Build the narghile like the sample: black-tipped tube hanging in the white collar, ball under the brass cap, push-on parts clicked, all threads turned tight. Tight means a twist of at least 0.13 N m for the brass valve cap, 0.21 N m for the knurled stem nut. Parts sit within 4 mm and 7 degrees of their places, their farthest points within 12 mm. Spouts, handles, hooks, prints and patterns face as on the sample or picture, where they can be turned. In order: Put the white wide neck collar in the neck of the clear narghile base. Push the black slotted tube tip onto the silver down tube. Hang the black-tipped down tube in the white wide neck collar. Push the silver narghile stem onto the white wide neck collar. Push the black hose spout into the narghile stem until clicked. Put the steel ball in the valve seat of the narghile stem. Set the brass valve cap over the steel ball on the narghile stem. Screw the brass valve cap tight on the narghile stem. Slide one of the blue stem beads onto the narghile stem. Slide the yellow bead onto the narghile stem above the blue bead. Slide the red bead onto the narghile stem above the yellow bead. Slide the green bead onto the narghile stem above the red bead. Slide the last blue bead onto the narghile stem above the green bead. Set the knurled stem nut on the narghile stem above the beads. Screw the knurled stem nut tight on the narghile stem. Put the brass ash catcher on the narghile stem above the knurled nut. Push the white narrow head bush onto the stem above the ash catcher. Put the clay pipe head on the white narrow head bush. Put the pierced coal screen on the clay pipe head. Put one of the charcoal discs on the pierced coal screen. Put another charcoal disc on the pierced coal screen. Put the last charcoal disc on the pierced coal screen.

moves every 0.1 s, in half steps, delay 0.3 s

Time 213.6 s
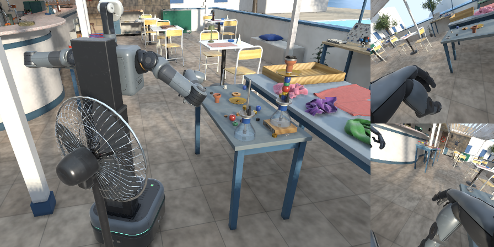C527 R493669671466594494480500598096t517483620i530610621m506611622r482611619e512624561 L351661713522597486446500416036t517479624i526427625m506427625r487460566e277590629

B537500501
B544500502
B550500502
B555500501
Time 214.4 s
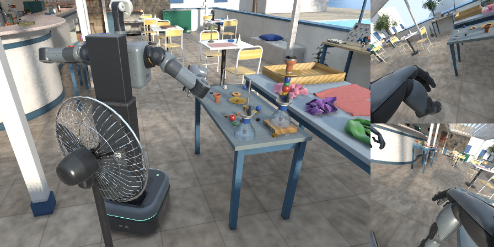C527 R501669703466594494480499598096t517483620i530610621m506611622r482611619e519624590 L359661745522597486445500416036t517479624i526427625m506427625r487460566e284590658

B569500500
B569500500
B568500500
B566500500
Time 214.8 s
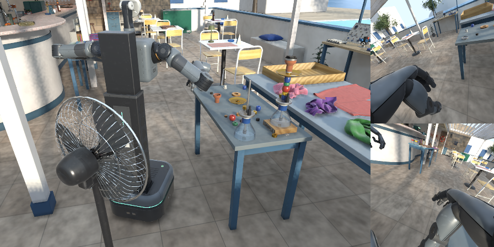C527 R508669732466594494480500598096t517483620i530610621m506611622r482611619e525624618 L366661774522597486446500416036t517479624i526427625m506427625r487460566e290590686

B563500500
B559500500
L500498498 B553500501
B547500501
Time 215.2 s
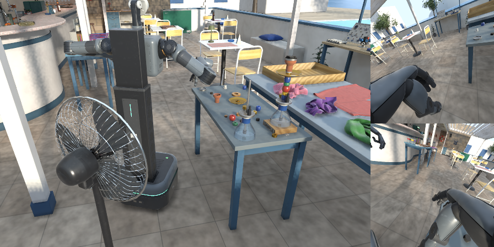C527 R515669761466594493480500598096t517483620i530610621m506611622r482611619e532624647 L372661803521597486446500416036t517479624i526427625m506427625r487460566e297590715

B541500500
B534500500
B526500500
B517500500
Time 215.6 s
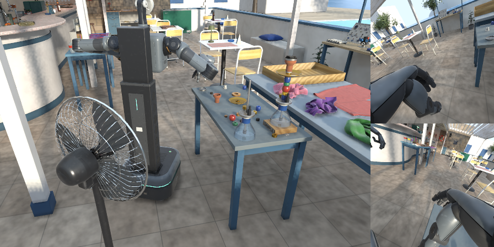C527 R520669783466594493480500598096t517483620i530610621m506611622r482611619e538624671 L378661825521597486446500416036t517479624i526427625m506427625r487460566e303590738

B509500500
B503500498
B500500495
B499500489
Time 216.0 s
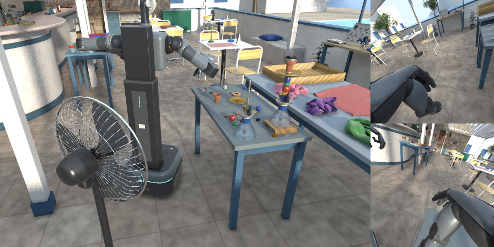C527 R522669794466594493480500598096t517483620i530610621m506611622r482611619e541624683 L380661835521597486446499416036t517479624i526427625m506427625r487460566e306590750

B500500483
B500500477
L502500500 B500500473
R500500498 L502500500 B500500468
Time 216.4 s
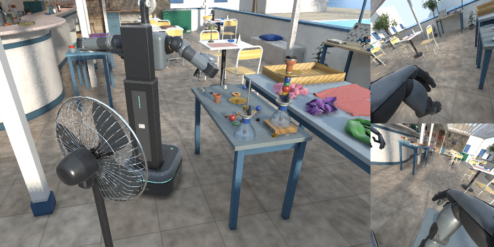C527 R524669792466594494482500598096t517483620i530610621m506611622r482611619e541624682 L382661835521597486444500417036t517479624i526427625m506427625r487460566e306590752

B500500464
B500500459
R502500500 B500500455
B500500451
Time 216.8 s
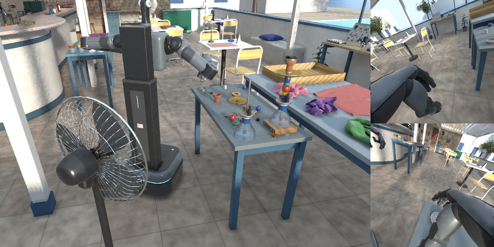C527 R530669783466594497490500600096t517483620i530610621m506611622r482611619e538624673 L393661839520597484437500422036t517479624i526427625m506427625r487460566e310590761

B500500447
L502498500 B500500443
B500500438
B500500435
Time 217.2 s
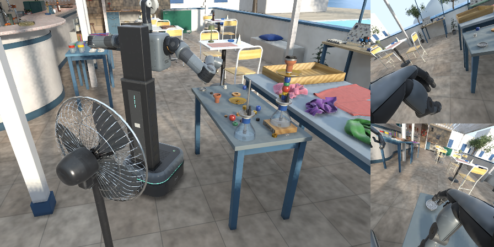C527 R540669768466594502504500600096t517483620i530610621m506611622r482611619e532624658 L412661843517597481427500432036t517479624i526427625m506427625r487460566e318590777

R500500498 B500500431
B500500429
B500500425
B500500423
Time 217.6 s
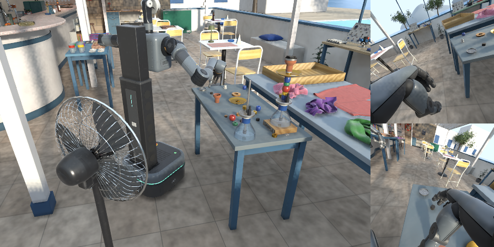C527 R549669745467594508523500597096t517483620i530610621m506611622r482611619e521624640 L438661843514597478415500447036t517479624i526427625m506427625r487460566e332590796

B500500420
B500500419
B500500417
B500500416
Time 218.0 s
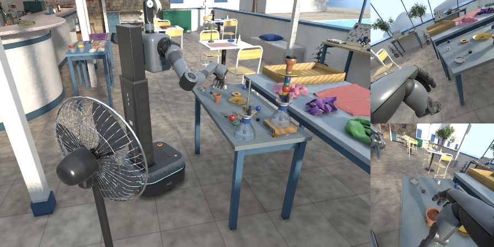C527 R553669717469594516545500589096t517483620i530610621m506611622r482611619e503623621 L468661838508597476405500467036t517479624i526427625m506427625r487460566e354590815

B500500414
L500500498 B500500413
B500500413
B499500414
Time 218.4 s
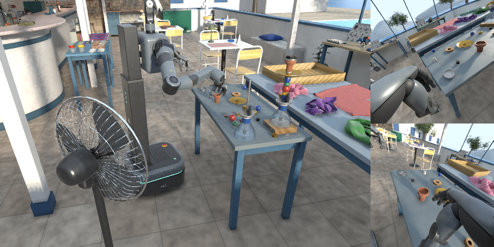C527 R551669685474594523566500575096t517483620i530610621m506611622r482611619e478623605 L498661824502597474400500492036t517479624i526427625m506427625r487460566e382590831

L500500500 B499500414
B500500414
B501500415
B500500417
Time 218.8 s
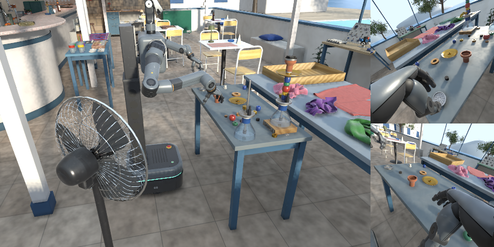C527 R540669654481594529583500556096t517483620i530610621m506611622r482611619e449623596 L525661801495597475402500518036t517479624i526427625m506427625r487460566e415590838

B500500419
B500500420
B500500422
B500500425
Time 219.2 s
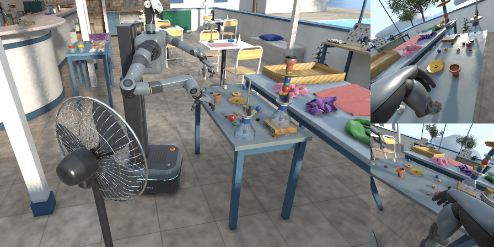C527 R523669627489594533594500533096t517483620i530610621m506611622r482611619e419623594 L545661773489597477410500543036t517479624i526427625m506427625r487460566e448590837

B500500428
B500500431
B500500435
B500500439
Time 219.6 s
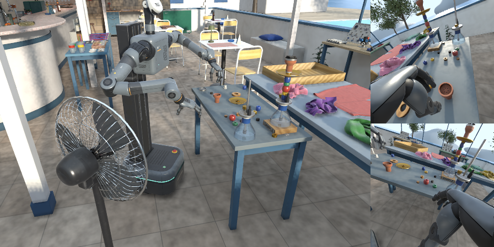C527 R501669607497594534600499510096t517483620i530610621m506611622r482611619e392623600 L557661744484597480422500563036t517479624i526427625m506427625r487460566e478590829

L500500502 B500500443
B500500446
B500500450
B500500455
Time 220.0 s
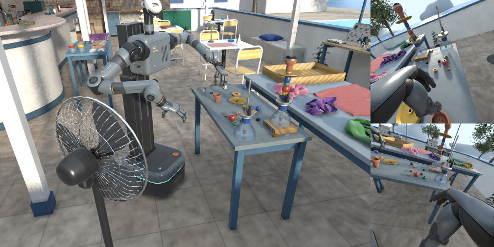C527 R479669595504594534600499490096t517483620i530610621m506611622r482611619e371623609 L561661719480597484436500577036t517479624i526427625m506427625r487460566e501590816

B500500460
R502500500 B500500465
B500500469
L500500502 B500500474
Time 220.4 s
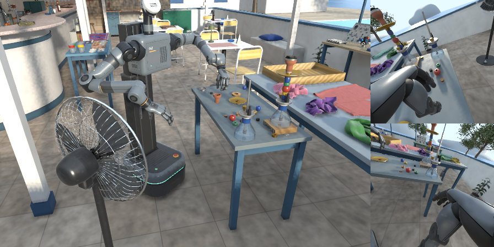C527 R462669589509594533597499476096t517483620i530610621m506611622r482611619e356623619 L561661699478597487448500585036t517479624i526427625m506427625r487460566e516590804

B500500479
B500500485
R502498502 L500500502 B500500490
B500500495
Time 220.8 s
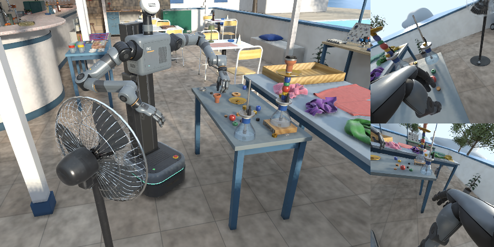C527 R452669586512594533595499468096t517483620i530610621m506611622r482611619e347624626 L560661688477597489455500589036t517479624i526427625m506427625r487460566e525590795

hold
hold
hold
Lt499501500i500498500m500501499
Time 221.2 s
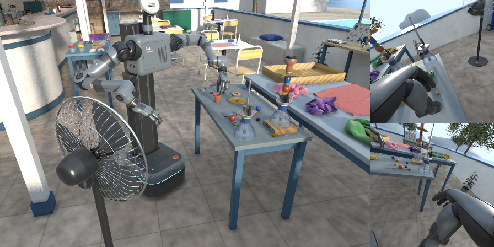C527 R448669586513594532593499464096t517483620i530610621m506611622r482611619e345624629 L559661684477597489458500591036t517479624i526427625m506427625r487460566e527590792

Lt499509501i501490502m500511493
Lt500521501i502478501m500522478
Lt500529499i502473499m500526461
Lt500526497i502478497m500516462
Lt500516497
Lm500503490
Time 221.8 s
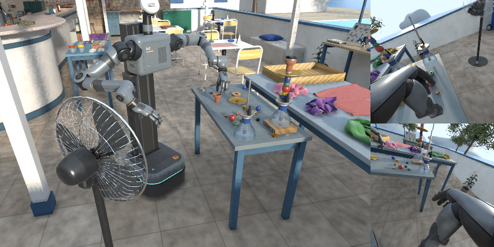C527 R448669586513594532594500465096t517483620i530610621m506611622r482611619e345624629 L559661684477597489458500591047t517492625i527412627m506444611r487460566e527590792

Lm500502494
Lt501500500i500502501m500501496
L510502502500496500500t500495502i499510501
L524506505498492502500t500489502i498515501
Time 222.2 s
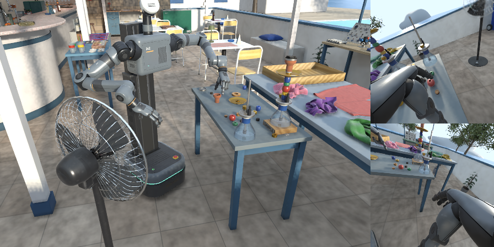C527 R448669586513594532594500465096t517483620i530610621m506611622r482611619e345624629 L559661684477597489458500591070t517512622i529395624m506456579r487460566e527590792

L546512506496486504500i499511500
L571518511496478504500t500489501i499510500
R500500500 L587524514494472506500i499505500
L595526516492470506500i499505500
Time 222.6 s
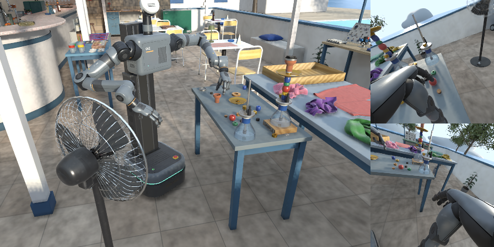C527 R448669586513594532594499465096t517483620i530610621m506611622r482611619e345624629 L562662685476596487454500589059t517507623i528407625m506456575r487460566e527591792

L597526516492468506500t500496498i500504500
L597524518492468506500t500493499
L599524518492468504500t500497500i500506500m500500499
L599526518494468504500t500483500i498521497m500500497r500500498
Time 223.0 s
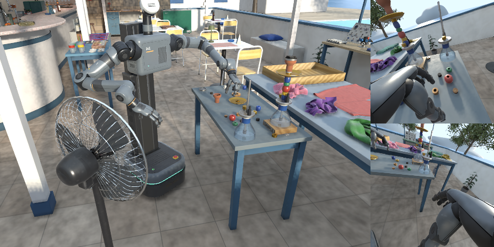C527 R448669586513594532594499465096t517483620i530610621m506611622r482611619e345624629 L581667687475594478437501577046t517497624i527414625m506456575r487460566e529598789

L597526518494468504500t500498500i500500499m500500499r500500501
L597526518492468504500t500488499i499508499m500500499r500500499
L597526520492466504500t500505499i501488501m500500502r500500501
L595528522492466504500
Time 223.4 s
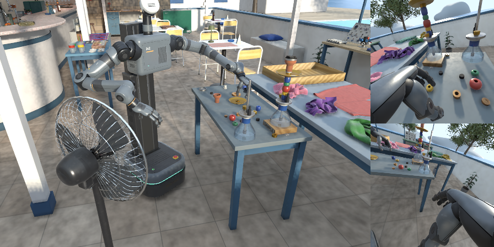C527 R448669586513594532594499465096t517483620i530610621m506611622r482611619e345624629 L603673690476591467420501560029t517487624i526428624m506456574r487460566e532607783

L587528518494470502500t500507500r500500501
L573528515496474502500
L550526510496480500500
R500500500 L528522503498486500500
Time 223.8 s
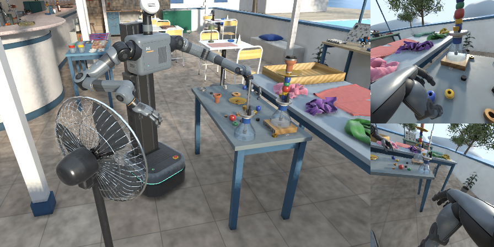C527 R448669586513594532594499465096t517483620i530610621m506611622r482611619e345624629 L624679694481588456408500539034t517488623i527419625m506456575r487460566e536616774

L514514499
hold
hold
hold
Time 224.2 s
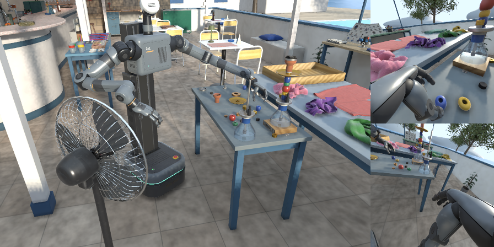C527 R448669586513594532594500465096t517483620i530610621m506611622r482611619e345624629 L633684695486587452404499527037t517491623i527417625m506456575r487460567e539620765

hold
L500502500t500498500i500501500
L498514492
L493528486498498500500t500494500i500505500m500500499r500500499
L493534484t500498500i500502500m500500499r500499500
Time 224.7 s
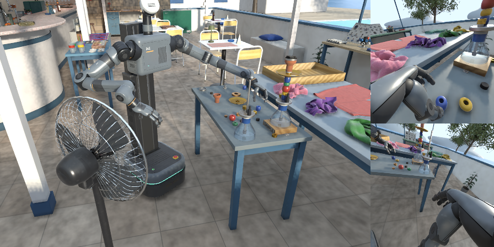C527 R448669586513594532594500465096t517483620i530610621m506611622r482611619e345624629 L634684695486587452404500527037t517491624i527417625m506456575r487460567e539621764

L495534486500500500500i500502500r500499500
L498532492t500494500i499507500m500500499r500500499
L498530498t500497500i500504500m500500501r500501500
L500526500t500501500i500501500m500500501
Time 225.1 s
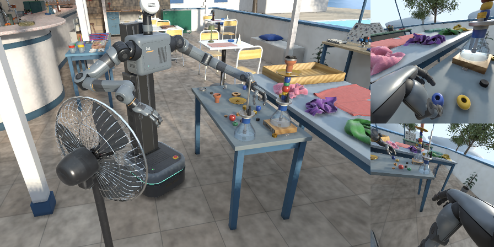C527 R448669586513594532594500465096t517483620i530610621m506611622r482611619e345624629 L633690692486586452404500526032t517487624i527420625m506456574r487459566e538623761

L500522500t500496500i500504500m500501500
L500512500t500499500i500500501m500500501
Li500501500m500500501
L500500500i500498500m500499500
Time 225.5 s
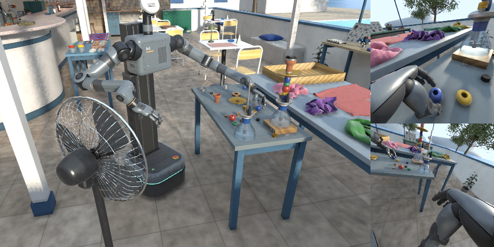C527 R448669586513594532594500465096t517483620i530610621m506611622r482611619e345624629 L632697691486587452404500527028t517485624i526424625m506456575r487460566e538626757

hold
Lt500498500i500504500m500500499
Lt500495500i500505500
Li500506500
Lt500495500i500506500
Lt500496500i500506500
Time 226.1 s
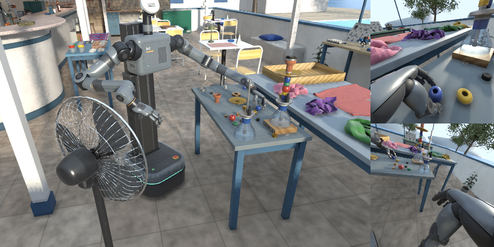C527 R448669586513594532594500465096t517483620i530610621m506611622r482611619e345624629 L632698691486587452404500527026t517483624i526425625m506456575r487460566e538627756

Lt500496500i500506500
Lt500497499i500504499
Lt501492498i500508497m500500498r500499498
L500498500t501487497i499512496m500500497r500500497
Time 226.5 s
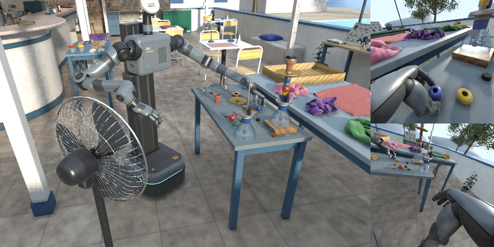C527 R448669586513594532594500465096t517483620i530610621m506611622r482611619e345624629 L632698691486587452404500527018t517478624i525432625m506456574r487460566e538627756

L500484500i499512496
L498464498t502486497i499512496m500500497r500500497
L491444484500498500500m500500497r500500497
L484428467i499512497m500500497e500474536
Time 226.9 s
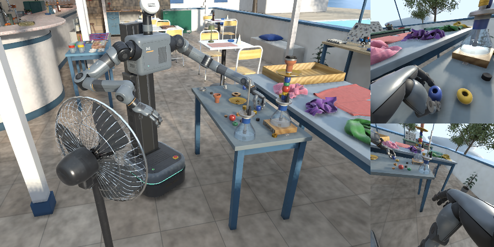C527 R448669586513594532594500465096t517483620i530610621m506611622r482611619e345624629 L632698691486587452404500527016t516477623i525434625m506456573r487460565e538627756

L474424449500496500500m500500497r500500497
L467424439500496500500
L465426434498496500500m500500497r500499497
L465428432498494500500
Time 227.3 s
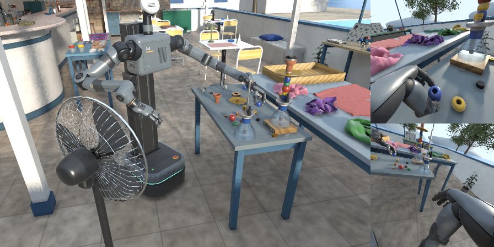C527 R448669586513594532594500465096t517483620i530610621m506611622r482611619e345624629 L631686688487587452403500526015t515477623i525434624m506456569r487460561e538623762

L465430432
L467428433500496500500t504487497m500499497r500499498
L465430434500494502500
L463430432500494502500
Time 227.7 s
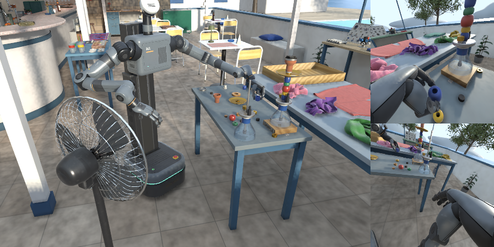C527 R448669586513594532594500465096t517483620i530610621m506611622r482611619e345624629 L623670674489587451402500522015t515477623i525434625m506456566r487459558e538622765

L463430430500494500500
L465430432
L465432432500496500500
L463432432498494500500e520488451
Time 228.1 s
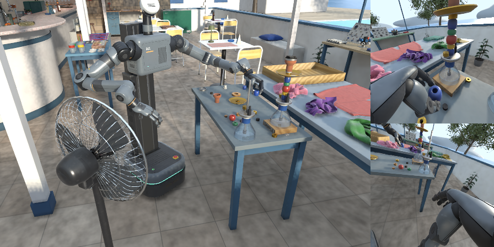C527 R448669586513594532594500465096t517483620i530610621m506611622r482611619e345624629 L616655659491587451402500517016t517477623i525433625m506455563r487458556e540622760

L463430432498494500500
L463430432500496502500
L465432432500494500500
L465432432500494500500
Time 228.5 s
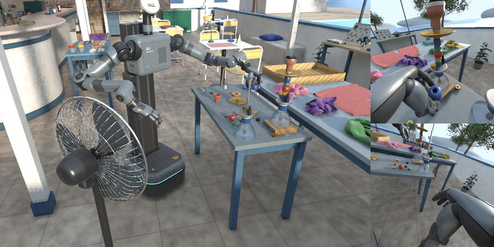C527 R448669586513594532594500465096t517483620i530610621m506611622r482611619e345624629 L608639644494587450401500513016t517477623i525433625m506455563r487458556e544620750

L465430432500494500500
L465428432500494500500
L463432432500494500500
L465434434500494500500e505462426
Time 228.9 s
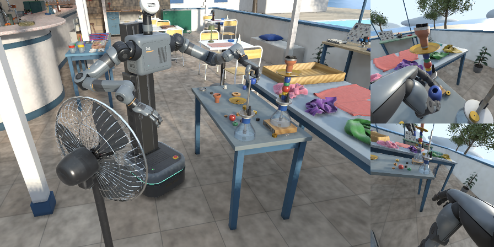C527 R448669586513594532594500465096t517483620i530610621m506611622r482611619e345623629 L600624629496587450400500509016t517477623i525433625m506455563r487458556e548617736

L471444439500494500500e501462432
L478456447500496500500e495468440
L484476459500496500500e494478456
L493490472
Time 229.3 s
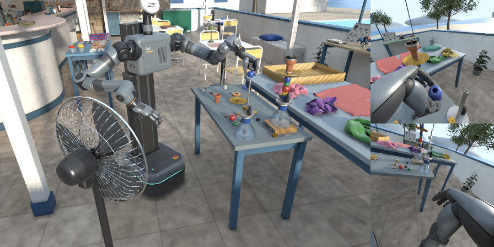C527 R448669586513594532594500465096t517483620i530610621m506611622r482611619e345624629 L592609614498587450400500504016t517477623i525433625m506455563r487458556e549610719

L497498486
hold
hold
hold
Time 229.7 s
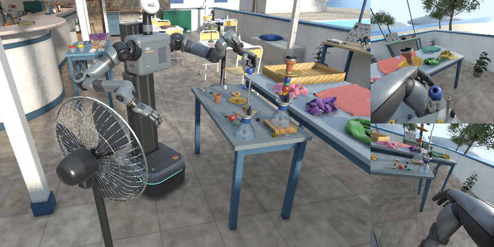C527 R448669586513594532594500465096t517483620i530610621m506611622r482611619e345624629 L588603604499587450400500501016t517477623i525433625m506455563r487458556e548605709

hold
hold
hold
L499504482500500502500
